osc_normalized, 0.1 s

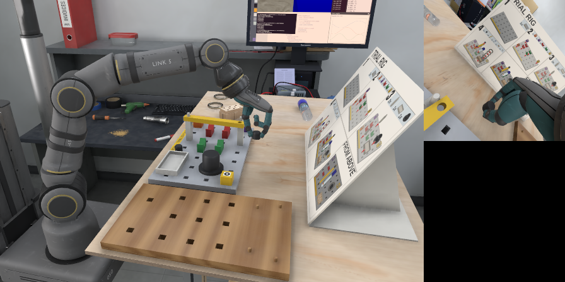R 510 162 88, -1 0 -100, 100 0 -1, 6, tips 12 25 104, 13 51 105, 6 37 56. Base. Camera 576 -591 438, -21 87 -44, 97 23 -1

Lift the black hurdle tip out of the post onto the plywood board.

[0.015, -0.026, -0.080, 0.000, 0.000, 0.000, 1.00, 0.000, 0.000, 0.000, 0.000, 0.000, 0.000, 0.000, 0.000, 0.000, 0.000, 0.000, 0.000]
